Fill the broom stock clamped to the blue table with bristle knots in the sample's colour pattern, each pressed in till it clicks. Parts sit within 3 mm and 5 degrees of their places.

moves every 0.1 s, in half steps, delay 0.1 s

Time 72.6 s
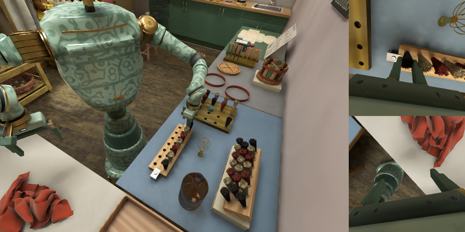C546 R388630328500600500419500441110e316566339 L528658384500600500452500412024e539603456

L500524500
hold
L500510500
L500498500
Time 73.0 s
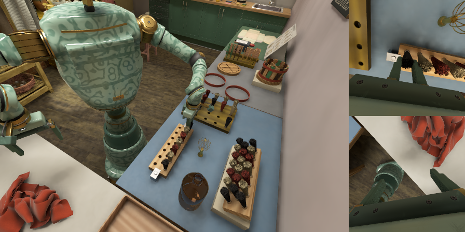C546 R387630329500600499419500441110e317566339 L528658384500600499452499412024e539603457

L500494500
hold
hold
hold
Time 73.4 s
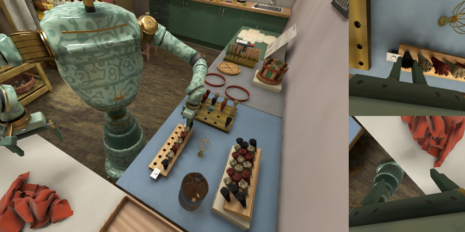C546 R388630328500600500419500442110e316566339 L528658384500600499452499412024e539603457

L500494500503500501510
L500494500502500499506
hold
hold
